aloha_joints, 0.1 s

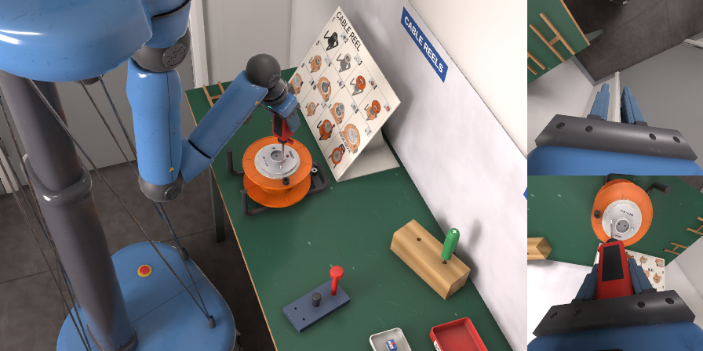R joints 0 -12 139 4 -106 -9, 395 -202 292, 36 7 -93, -18 98 0, 46. L joints 33 -5 118 0 -104 -1, 371 402 207, 13 8 -99, -53 85 0, 24. Torso joints 837. Base. Camera -368 -1112 1496, 39 51 -77, 80 -61 0
[0.569, -0.088, 2.066, 0.000, -1.823, -0.009, 0.25, 0.002, -0.215, 2.431, 0.069, -1.851, -0.154, 0.49, 0.837, 0.000, 0.000, 0.000]

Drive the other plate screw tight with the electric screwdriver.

[0.569, -0.089, 2.066, 0.000, -1.823, -0.009, 0.25, 0.002, -0.225, 2.417, 0.069, -1.826, -0.156, 0.39, 0.837, 0.000, 0.000, 0.000]
